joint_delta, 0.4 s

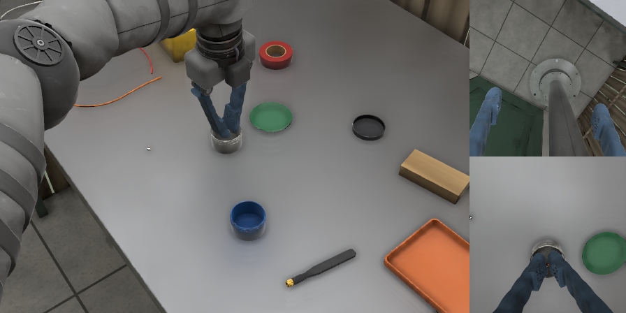R joints 96 -11 128 43 35 82 80, 715 -308 42, 3 0 -100, 79 -61 3, 3. L joints 113 19 -84 117 -101 112 -141, 340 1 284, 0 0 -100, -39 -92 0, 124. Camera 44 -453 713, 66 13 -74, 16 -99 -3

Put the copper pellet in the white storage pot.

R493501500497505493502503
